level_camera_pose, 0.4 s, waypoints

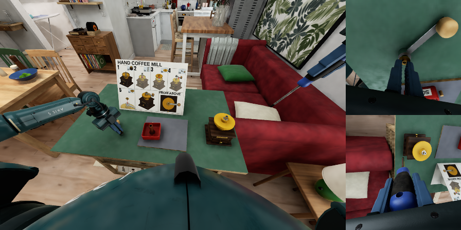R 395 151 293, -23 97 13, -96 -20 -18, 32. L -280 502 342, 29 95 -8, 49 -7 87, 7. Base. Head 5 48. Camera 1394, 0 74 67, 100 0 0
R599538323477597513404480482032 L430626336529595492549493587007 B500500500 E500500

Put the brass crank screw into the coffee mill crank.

R599538323477597513404480482000 L430626336529595492548493587000
